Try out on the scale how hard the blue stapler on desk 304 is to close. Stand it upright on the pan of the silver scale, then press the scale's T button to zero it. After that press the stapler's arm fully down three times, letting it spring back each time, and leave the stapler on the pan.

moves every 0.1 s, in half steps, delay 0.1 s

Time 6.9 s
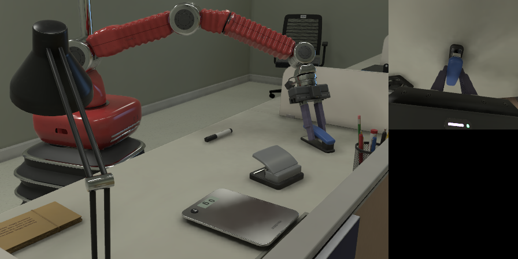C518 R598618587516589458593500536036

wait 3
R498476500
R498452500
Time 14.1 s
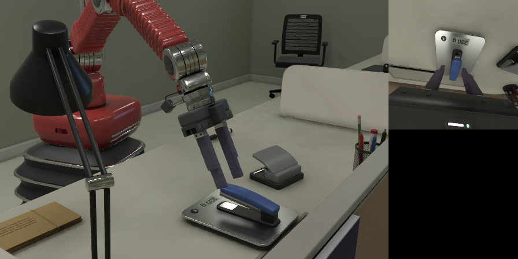C518 R515601469534591475559500580055

R420548495516500521460
R443564499514498518462
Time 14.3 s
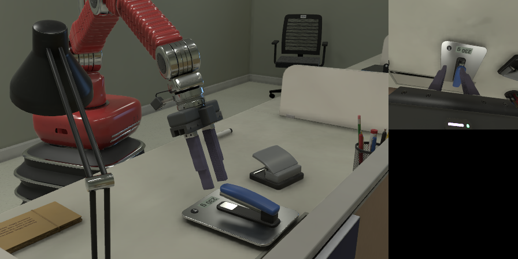C518 R507603468527594480559500580038

R469566498
R490554500
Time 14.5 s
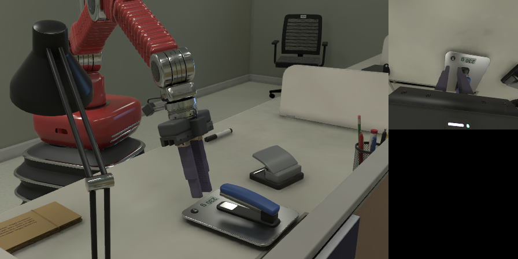C518 R500610468521597485559500581020

R498544500
R500534500
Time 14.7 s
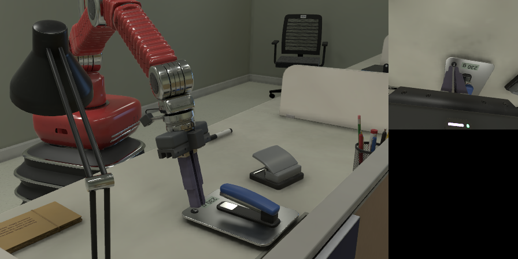C518 R499616468520597486559500581002

R500532500
R498532502
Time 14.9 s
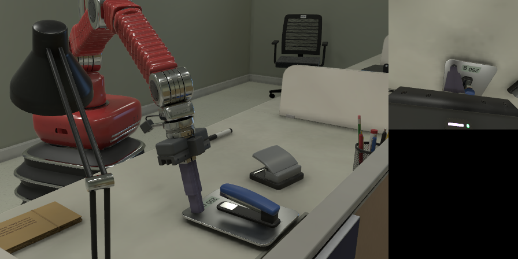C518 R499619468520597485559500581000

hold
hold
